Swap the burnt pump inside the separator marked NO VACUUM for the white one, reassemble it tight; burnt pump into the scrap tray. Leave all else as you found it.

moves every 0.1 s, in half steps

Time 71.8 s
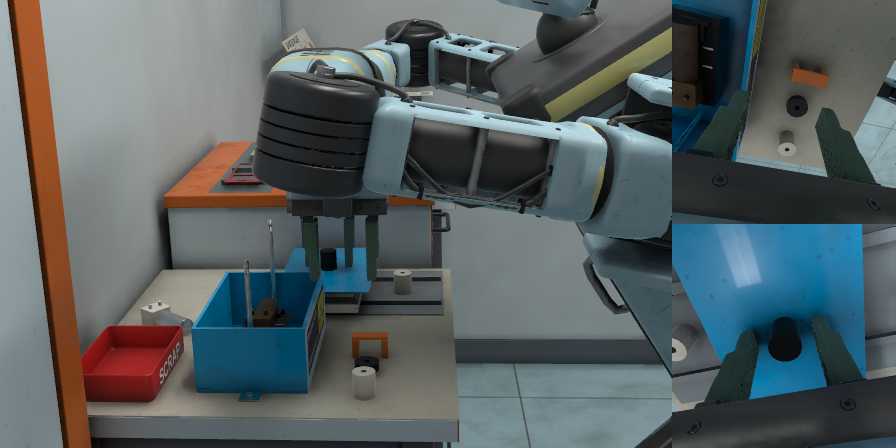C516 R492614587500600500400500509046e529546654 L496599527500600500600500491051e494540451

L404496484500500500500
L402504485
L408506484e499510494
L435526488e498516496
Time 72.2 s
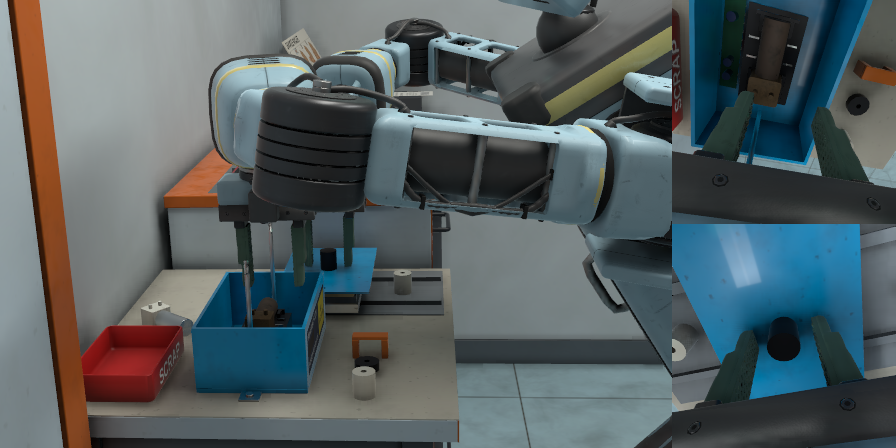C516 R492614587500600500400500509046e529546654 L476601523501600499600499491050e494543449

L461548493e496524502
L484556497e496528500
L494550501e498522498
L500534500
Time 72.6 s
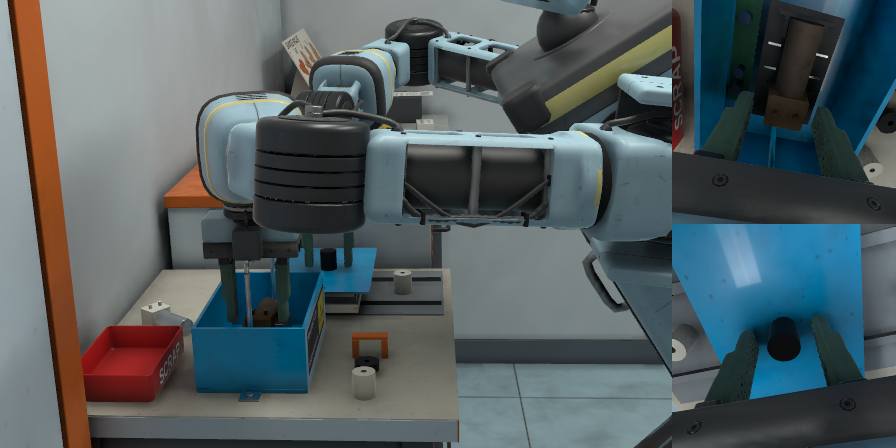C516 R492614587500600500400500509046e529546654 L473612522500600499600500491050e493548449

L500516502
L502508500
hold
L500500500
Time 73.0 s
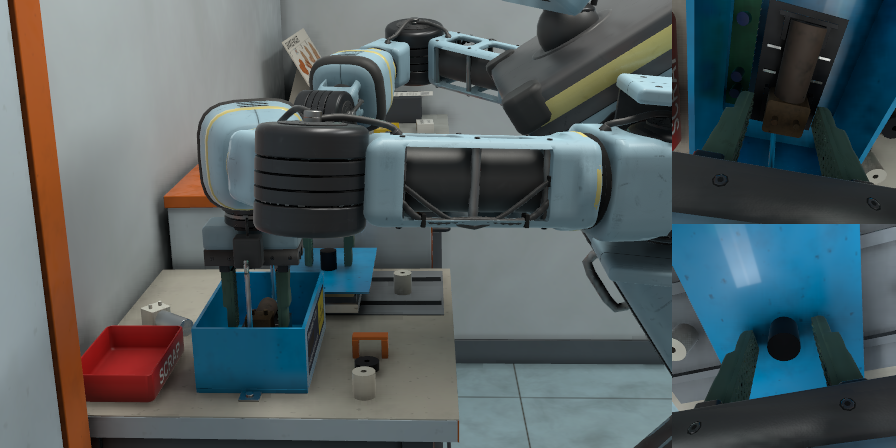C516 R492614587500600500400500509046e529545654 L473613522500600499600500491050e493549449

L500500500502500500460
L500500500502500500460
L500500500500500500460
L498500500500500500468
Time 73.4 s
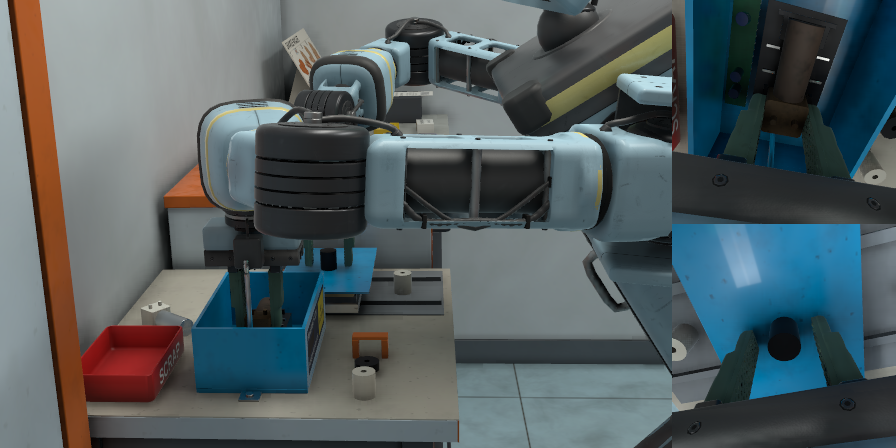C516 R492614587500600500400500509046e529545654 L473613522500600500600500491031e493550449

hold
hold
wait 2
R500486500 L500488500
R500468500 L500474500
